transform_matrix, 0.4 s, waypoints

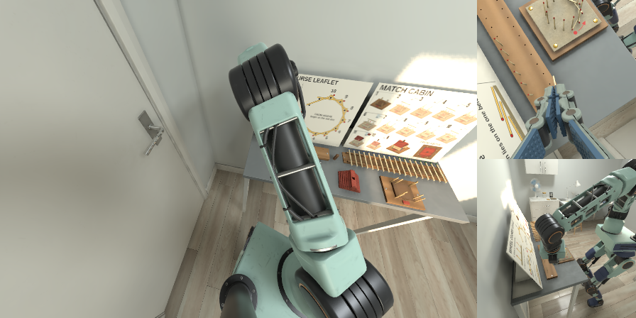R 480 274 112, -9 -40 -91, -100 6 8, 1. Camera -19 168 649, 48 26 -84, 47 -88 0
matrix: -0.023 -0.995 -0.095 0.480 -0.916 0.059 -0.396 0.274 0.400 0.077 -0.913 0.112; gripper: 0.001

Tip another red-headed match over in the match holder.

matrix: -0.092 -0.993 -0.070 0.471 -0.773 0.115 -0.624 0.295 0.628 -0.003 -0.778 0.055; gripper: 0.000
